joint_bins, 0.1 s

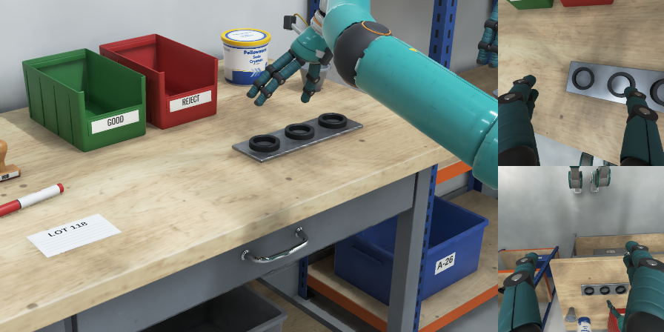R joints 135 55 -52 108 124 -114 5, 364 -76 255, 0 0 -100, 0 100 0, 126, tips 0 -75 146, 12 74 147, -12 74 147. L joints 130 36 -86 55 -103 90 -40, 718 116 113, 38 30 -88, 12 -95 -27, 126, tips 0 76 145, 12 -74 147, -12 -74 147. Torso joints 363. Camera -365 1110 659, 69 -58 -43, -64 -77 1

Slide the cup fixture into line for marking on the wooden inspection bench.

128 128 128 128 128 128 128 255 128 128 128 128 128 128 128 128 128 132 135 130 141 130 134 133 255 128 128 128 128 128 128 128 128 128 128
